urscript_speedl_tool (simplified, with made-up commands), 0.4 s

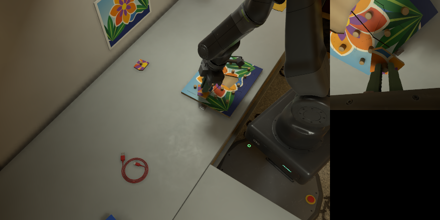R 87 856 662, -25 97 -5, 18 0 -98, 11. Base. Camera 937, -6 83 55, 100 8 0

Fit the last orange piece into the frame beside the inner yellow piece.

speedl(in_tool([0.221, -0.113, -0.050, 0.12, 0.00, 0.43]), a=5)
rq_move(255)
set_base([0.000, 0.000, 0.000])
